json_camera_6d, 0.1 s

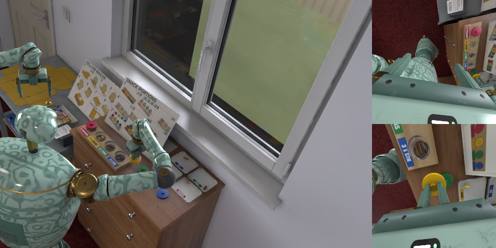R -252 160 1816, -23 69 69, 71 -36 60, 18. L -678 -137 1639, -16 74 65, 94 -10 34, 110. Base. Camera 2404, 16 -74 -65
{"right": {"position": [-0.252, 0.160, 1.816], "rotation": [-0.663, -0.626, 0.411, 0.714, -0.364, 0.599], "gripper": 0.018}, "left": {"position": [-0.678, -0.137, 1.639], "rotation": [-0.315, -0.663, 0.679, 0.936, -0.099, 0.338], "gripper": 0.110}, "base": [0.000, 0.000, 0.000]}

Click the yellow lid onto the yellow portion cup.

{"right": {"position": [-0.302, 0.125, 1.844], "rotation": [-0.655, -0.650, 0.385, 0.713, -0.363, 0.600], "gripper": 0.010}, "left": {"position": [-0.678, -0.137, 1.639], "rotation": [-0.315, -0.662, 0.680, 0.936, -0.099, 0.337], "gripper": 0.110}, "base": [0.000, 0.000, 0.000]}
